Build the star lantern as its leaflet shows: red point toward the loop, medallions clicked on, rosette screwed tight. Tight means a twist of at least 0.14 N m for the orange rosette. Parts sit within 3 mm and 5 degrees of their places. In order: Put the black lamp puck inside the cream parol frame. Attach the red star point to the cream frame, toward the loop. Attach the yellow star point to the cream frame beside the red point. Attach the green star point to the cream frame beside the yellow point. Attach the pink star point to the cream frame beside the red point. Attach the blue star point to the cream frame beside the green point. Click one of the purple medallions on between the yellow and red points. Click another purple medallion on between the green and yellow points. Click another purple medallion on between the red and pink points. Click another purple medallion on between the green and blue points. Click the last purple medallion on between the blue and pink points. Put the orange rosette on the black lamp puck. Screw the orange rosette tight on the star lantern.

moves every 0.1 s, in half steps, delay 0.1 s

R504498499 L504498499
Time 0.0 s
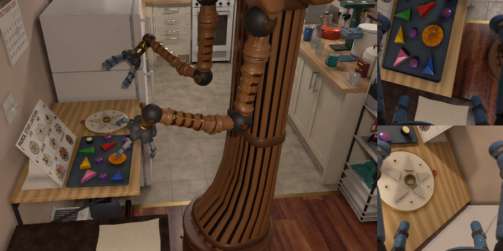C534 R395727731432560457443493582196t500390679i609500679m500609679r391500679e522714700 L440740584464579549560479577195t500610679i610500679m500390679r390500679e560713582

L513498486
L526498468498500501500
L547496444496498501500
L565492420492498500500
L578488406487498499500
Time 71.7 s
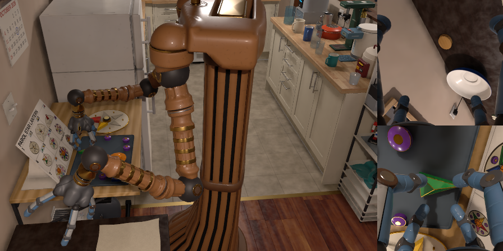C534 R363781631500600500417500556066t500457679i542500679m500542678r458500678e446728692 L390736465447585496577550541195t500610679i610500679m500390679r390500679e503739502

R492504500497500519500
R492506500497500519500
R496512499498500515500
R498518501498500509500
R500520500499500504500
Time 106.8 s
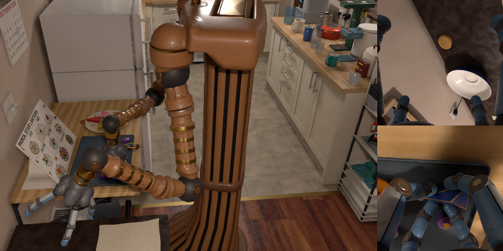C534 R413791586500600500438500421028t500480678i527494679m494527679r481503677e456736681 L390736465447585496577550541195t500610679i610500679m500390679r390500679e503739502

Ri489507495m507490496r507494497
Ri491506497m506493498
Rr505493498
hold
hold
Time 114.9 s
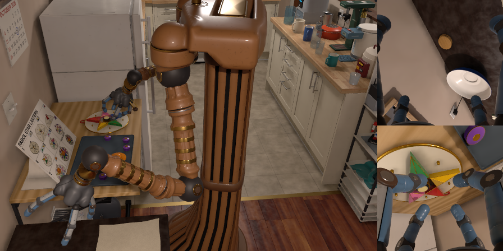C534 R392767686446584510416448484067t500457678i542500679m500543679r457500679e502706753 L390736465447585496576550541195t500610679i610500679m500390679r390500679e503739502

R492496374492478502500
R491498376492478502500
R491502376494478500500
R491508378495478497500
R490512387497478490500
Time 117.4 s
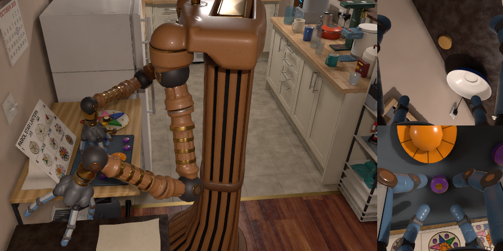C534 R384781612500600500420500439067t500457678i542500679m500543679r457500679e439719701 L390736465447585496576550541195t500610679i610500679m500390679r390500679e503739502

R503508503t500504500i495500500m500495500r505500500
R503520503t500510500i490500500
R503528503i495500500m500495500r505500500
R502532501500500500500t500504501i495500500m500494500r505500500e501502498
R502530501t500502500i497500500m500495500r505500500
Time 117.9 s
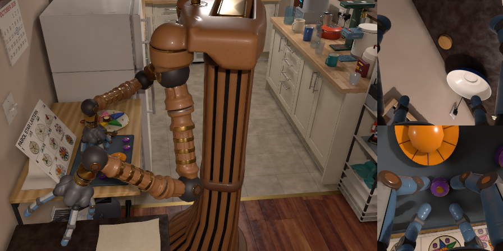C534 R384786612500600500420500439053t500466678i536500679m500538679r462500679e440720700 L390736465447585496577550541195t500610679i610500679m500390679r390500679e503739502

R503522503i498500499m500498499r502500499
R502514501t500505498i493500497m500494497r506500497
R502508501t500501499i498500499m500498499r502500499
Rt500503499i495500499m500494499r505500499
Rt500504499i493500498m500492498r508500498
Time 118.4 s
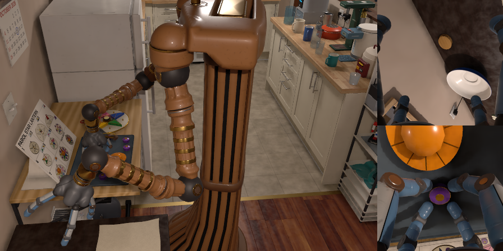C534 R384791612500600500420500439044t500469678i530500677m500532677r468500677e441721700 L390736465447585496577550541195t500610679i610500679m500390679r390500679e503739502

Rt500506498i491500497m500490497r509500497
Rt500497502i504500502m500504502r497500502
Ri507500503r494500503
Rt500494502i508500503m501508503r493500503
Rt500498500i504500501m501503501r497500501
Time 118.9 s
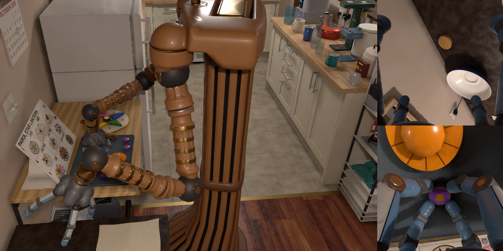C534 R384791612500600500420500439042t500469678i530500678m500530678r470500678e441721700 L390736465447585496576550541195t500610679i610500679m500390679r390500679e503739502

Ri501500500m500501500
Rt500501500
Ri499500500
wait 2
Rt500505500i495500500m500495500r506500500
Rt500511500i489500500m500489500r511500500
Rt500503499i495500498m500495498r505500498
Rt500511495i484500493m500484493r516500493
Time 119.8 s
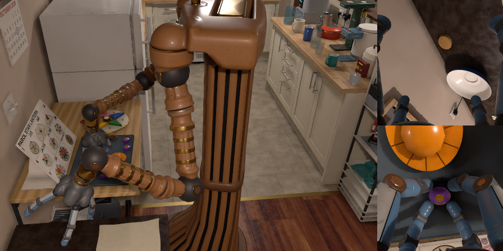C534 R384791612500600500420500439038t500472679i529500679m500530679r471500679e441721700 L390736465447585496576550541195t500610679i610500679m500390679r390500679e503739502

Rt500517490i474500485m500474485r526500485
R502498501t500523487i468500481m500469481r531500481
R503484503t500521488m500470482
R502462506i470500482r530500482
R497442518496500509500e489476536
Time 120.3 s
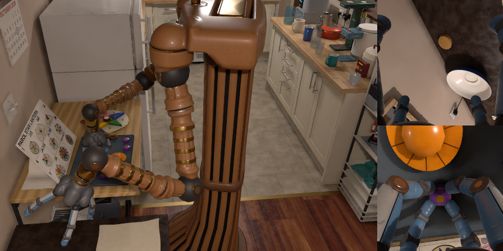C534 R384790612500600500421500439031t500475678i525500678m500526677r475500678e441721700 L390736465447585496577550541195t500610679i610500679m500390679r390500679e503739502

R493430535491500527500e495454586
R492432556486500541500e509436622
R492446569485500550500e525426636
R489458580486500556500e540426632
R484466594492500554500e567446616
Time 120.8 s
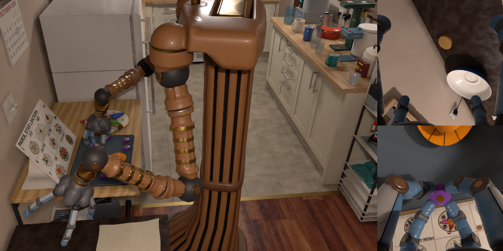C534 R380773625466594491426467441031t500475678i525500678m500526677r475500678e445704732 L390736465447585496576550541195t500610679i610500679m500390679r390500679e503739502

R477472606498500546500e592476593
R468478617508502531500e582482571
R461484625514504515500e551468557
R458492626517506508500e528454550
R458502626517506502500e518448545
